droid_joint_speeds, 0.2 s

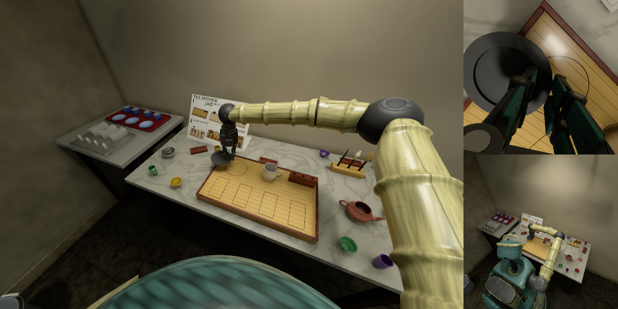R joints 104 1 74 88 -76 -75 58, 670 265 116, 1 0 -100, 42 -91 0, 21. Torso joints 618. Base. Camera 128 31 653, 69 28 -67, 38 -93 0

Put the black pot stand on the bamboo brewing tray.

[-0.01, 0.40, -0.05, 0.28, -0.09, 0.03, -0.11, 0.89, 0.001, 0.000, 0.000, 0.00]
